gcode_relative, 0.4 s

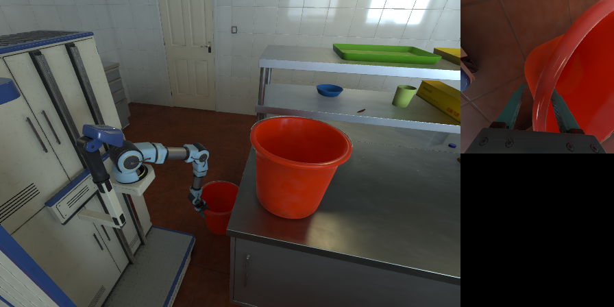R 515 -336 262, 34 -18 -92, 82 -42 38, 50. Camera -553 -766 1570, 81 19 -56, 23 -97 1

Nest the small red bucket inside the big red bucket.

G91 G1 X0.9 Y-0.4 Z0.0 A-0.1 B0.4 C0.0 S0.7
